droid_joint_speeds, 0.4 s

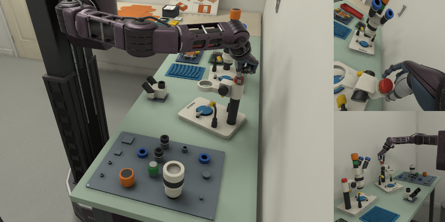R joints 91 28 -93 61 110 -57 -30, 625 -74 212, -3 -2 -100, 52 85 -3, 14, tips -3 21 105, 29 57 106, 6 38 58, -8 35 52, -19 34 47. Torso joints 690. Base. Camera 619 -914 651, -23 78 -59, 96 29 0

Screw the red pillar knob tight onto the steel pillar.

[0.00, 0.00, 0.00, 0.00, 0.00, 0.00, 0.00, 1.00, 0.027, 0.019, -0.001, -0.015, -0.024, -0.006, 0.000, 0.000, 0.000, 0.000, 0.000, 0.000, 0.000, 0.000, 0.000, 0.000, 0.000, 0.000, 0.000]
